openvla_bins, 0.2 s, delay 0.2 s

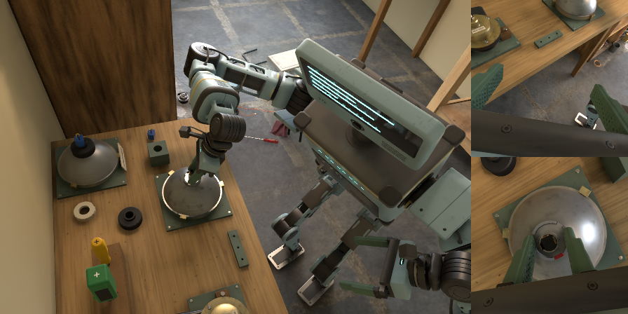R -122 49 1027, -49 58 65, -7 -77 64, 36. L 262 233 800, -77 5 64, 47 -63 62, 110. Base. Camera 1807, 9 -62 -78

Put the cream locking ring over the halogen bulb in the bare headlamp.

128 122 121 128 128 128 85 128 128 128 128 128 128 255 128 128 128
